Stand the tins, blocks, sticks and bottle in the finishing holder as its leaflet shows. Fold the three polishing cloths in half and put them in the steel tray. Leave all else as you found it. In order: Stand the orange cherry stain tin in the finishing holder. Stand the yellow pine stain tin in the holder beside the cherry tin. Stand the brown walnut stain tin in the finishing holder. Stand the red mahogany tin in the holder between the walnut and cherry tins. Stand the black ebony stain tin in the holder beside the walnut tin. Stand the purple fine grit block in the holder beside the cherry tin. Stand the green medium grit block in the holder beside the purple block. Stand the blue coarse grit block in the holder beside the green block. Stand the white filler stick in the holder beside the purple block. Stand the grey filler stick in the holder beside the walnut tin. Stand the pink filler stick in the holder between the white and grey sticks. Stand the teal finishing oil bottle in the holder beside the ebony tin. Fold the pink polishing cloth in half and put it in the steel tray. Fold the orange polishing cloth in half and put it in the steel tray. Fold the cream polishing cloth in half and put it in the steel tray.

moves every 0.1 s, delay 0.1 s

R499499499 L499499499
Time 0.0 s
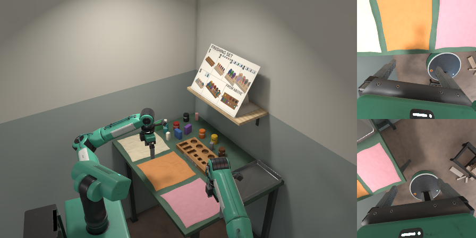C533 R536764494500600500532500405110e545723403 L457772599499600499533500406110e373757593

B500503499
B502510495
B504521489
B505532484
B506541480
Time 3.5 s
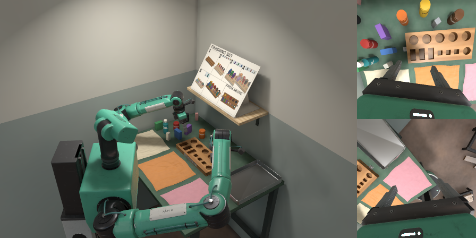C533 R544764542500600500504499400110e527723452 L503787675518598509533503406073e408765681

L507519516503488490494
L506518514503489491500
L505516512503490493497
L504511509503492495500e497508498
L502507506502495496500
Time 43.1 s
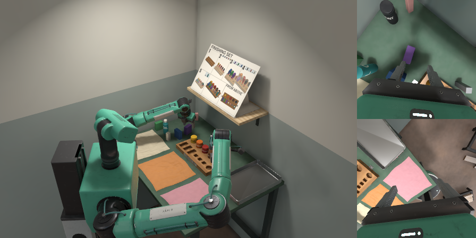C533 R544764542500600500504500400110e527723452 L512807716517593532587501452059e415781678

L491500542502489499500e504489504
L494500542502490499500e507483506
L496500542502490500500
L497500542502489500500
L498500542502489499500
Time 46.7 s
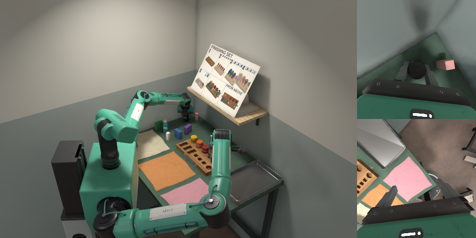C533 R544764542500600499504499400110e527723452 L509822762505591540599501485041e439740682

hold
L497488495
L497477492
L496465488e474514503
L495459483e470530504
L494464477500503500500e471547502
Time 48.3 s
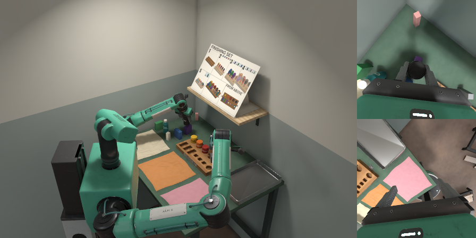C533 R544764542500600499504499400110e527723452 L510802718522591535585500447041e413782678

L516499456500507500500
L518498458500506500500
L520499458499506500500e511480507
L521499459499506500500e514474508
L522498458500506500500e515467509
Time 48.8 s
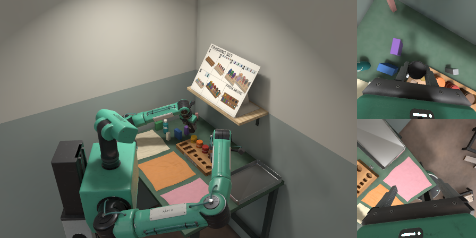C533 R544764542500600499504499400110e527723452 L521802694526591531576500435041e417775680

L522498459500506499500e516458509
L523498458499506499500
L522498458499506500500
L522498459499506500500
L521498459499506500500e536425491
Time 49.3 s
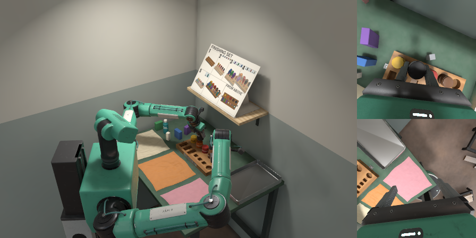C533 R544764542500600499504499400110e527723452 L533802673530591528569500428041e429743683

L522499458499506500500
L523499457499506500500
L523499458499506499500
L522499458500506499500
L522499457500506500500
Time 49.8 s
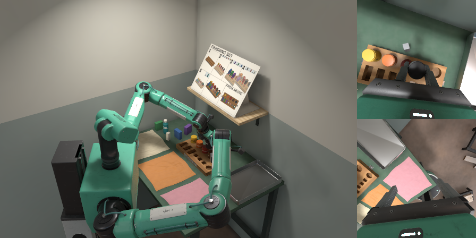C533 R544764542500600499504499400110e527723452 L544802654532591525562499422041e446722677

L522500459499506500500e541476476
L519504464499506500500
L511515477
L504524489
L501523497
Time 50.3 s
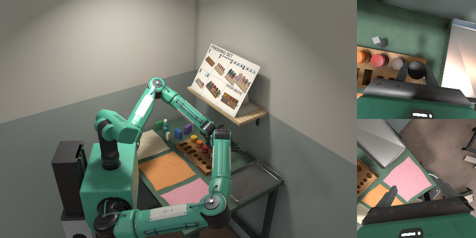C533 R544764542500600500504500400110e527723452 L555807635534592522555499416041e466712666

L499517499
L498508499
L499501499
hold
hold
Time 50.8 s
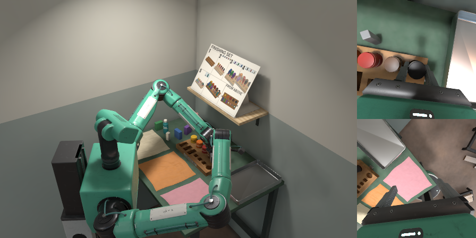C533 R544764542500600500504499400110e527723452 L555813635534592521555499416041e468714665

hold
hold
hold
L500499500
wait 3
L498499499
L498500499
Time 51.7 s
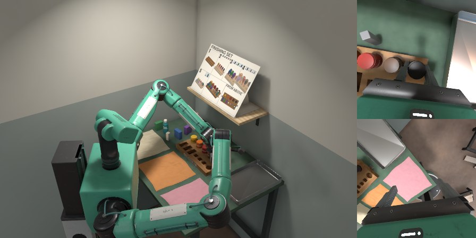C533 R544764542500600499504499400110e527723452 L555813635534592521555499416041e468714665

L498501499
L498501499
L498502499
L499503499
L499504499
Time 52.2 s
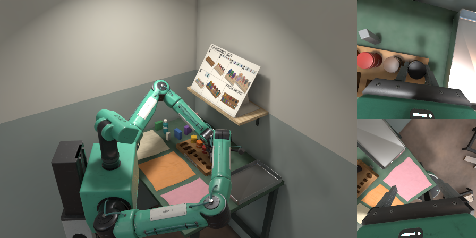C533 R544764542500600499504499400110e527723452 L555815635534592521555499416041e469715665

L499504499
L499504499
L499504500
L499503499
L499503499
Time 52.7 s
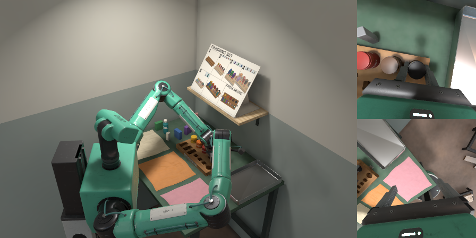C533 R544764542500600499504499400110e527723452 L555818635534592521555499416041e470716665

L499503499
L499504499
L499503499
L499498499
hold
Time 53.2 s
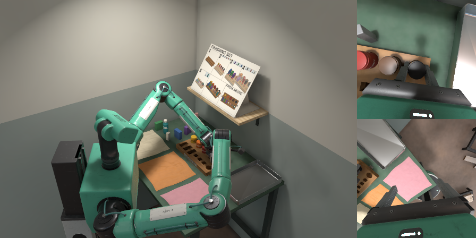C533 R544764542500600500504500400110e527723452 L555820635534591522555499416041e471716665

hold
hold
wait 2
L499499499500500500510
L499499499500500499509
hold
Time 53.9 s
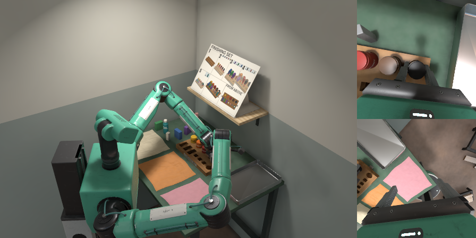C533 R544764542500600499504499400110e527723452 L555820635534592521555499416051e471717665

hold
hold
hold
L499489500
L499479500
L498469501
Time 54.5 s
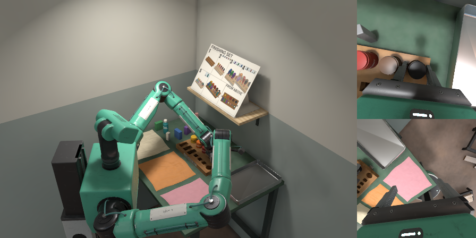C533 R544764542500600499504499400110e527723452 L555818635535591521555499416050e470716665

L496466504
L490476516500499501500
L484490528499497502500
L480498535499496502500
L479499537499497502500
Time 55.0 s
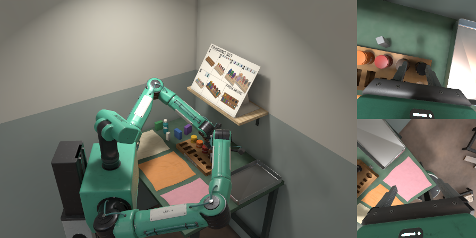C533 R544764542500600500504500400110e527723452 L551806642533592521556499417050e459714670

L479499537499497502500
L480498536500496502497
L480499536500496502500
L479499537499496502500
L478499537499496502500
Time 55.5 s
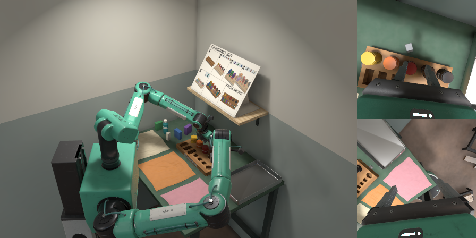C533 R544764542500600500504500400110e527723452 L541806661529593521561499421047e441725679

L479499537500496502500e469546511
L480499536500497502500e473566509
L481499534499497502500e480580502
L480500534499496502500e485573496
L479499536500496502500e488549494
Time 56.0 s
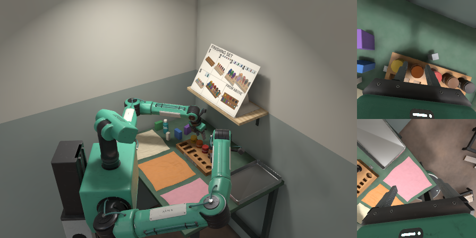C533 R544764542500600499504499400110e527723452 L530807682524595519566498425047e423766682

L476500537500496502500e488528495
L477498537500496502500e490520495
L478498538500496502500e492514496
L479499537500496502500e493509497
L478499537499496502500
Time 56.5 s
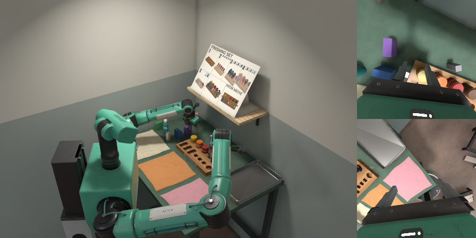C533 R544764542500600500504500400110e527723452 L520807700520596519570499429047e419777680

L479499537499497502500
L483504532500497502500
L488511526500497502500
L495520518
L500526510
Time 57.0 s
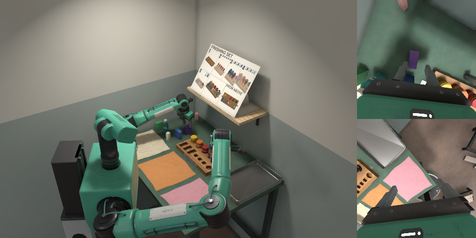C533 R544764542500600500504500400110e527723452 L510811719515597518574500433047e417781679

L502524505
L502517502
L501508500
hold
hold
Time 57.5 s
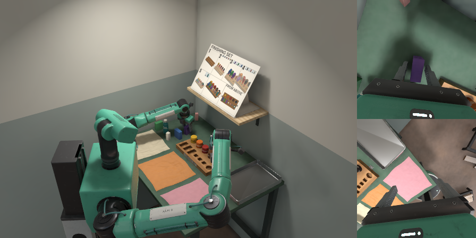C533 R544764542500600499504499400110e527723452 L511821721515597518575501433047e417782678

L499498499500500500495
hold
L499498499500500500495
hold
L499499499501500500495
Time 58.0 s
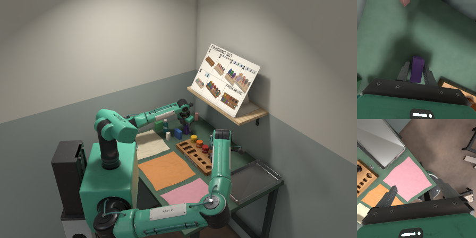C533 R544764542500600499504499400110e527723452 L511821721515597518575501433038e417782678

Le500497501
L499499499500500500495
hold
L499498499500500499495
hold
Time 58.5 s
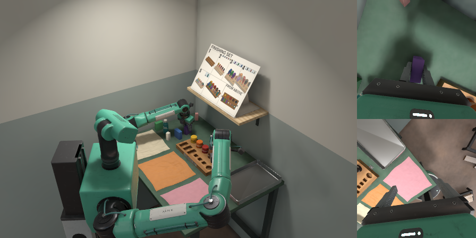C533 R544764542500600499504499400110e527723452 L511821722515597518575501433028e417781678

L499498499500500500495
hold
hold
hold
L498490498
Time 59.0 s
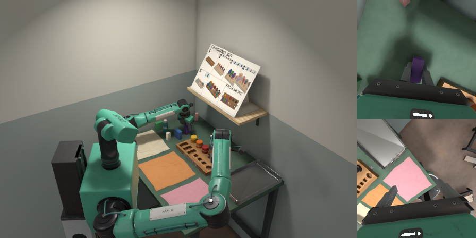C533 R544764542500600499504499400110e527723452 L511821722515597518575501433026e417782678

L497480496
L497469495
L497464494
L497464491
L498470485500501500500
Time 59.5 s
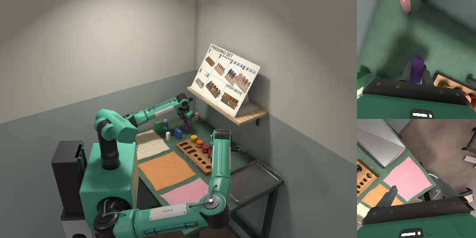C533 R544764542500600499504499400110e527723452 L511808720515597519575501433026e417780679

L500481475500503500500e499496501
L501491466500505500500e498500500
L502498462500505500500
L503499461499505500500
L503499461499506500500
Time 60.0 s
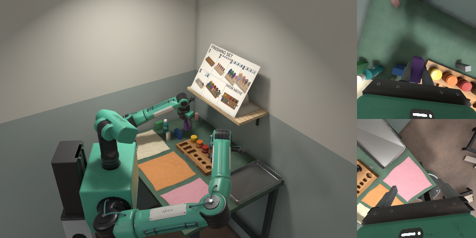C533 R544764542500600499504499400110e527723452 L512802705517597518570501429025e416780679

L503499460499506499500
L503499460500505499500
L503498460500505500500
L503498461499506500500e502494502
L503499461499506500500e503491503
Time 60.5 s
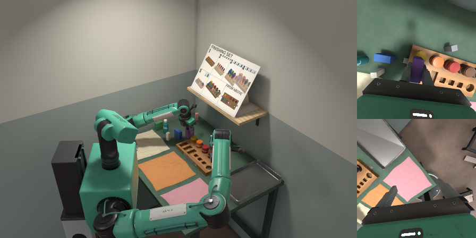C533 R544764542500600499504499400110e527723452 L514802684519597516562501422025e417782678

L502499460500505500500e505491503
L503499461500505499500e506490503
L503502465499505499500
L502508470499505500500
L500516481
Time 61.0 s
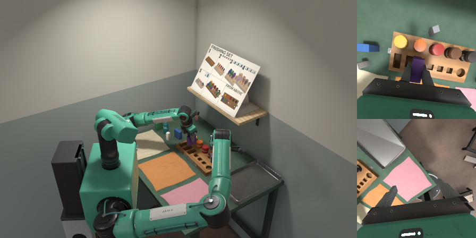C533 R544764542500600499504499400110e527723452 L516803664520597513555500416025e419777680

L499522491
L499520497
L499514499
L499507499
hold
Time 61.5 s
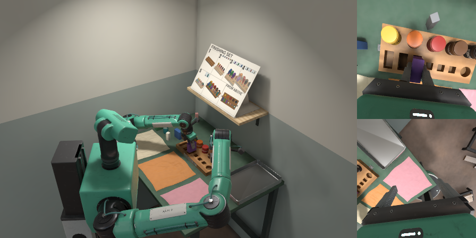C533 R544764542500600499504499400110e527723452 L516813661520597512553500415025e418779679

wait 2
L499500499
L500501499500501500500
L500501499
L500502499
L499503499
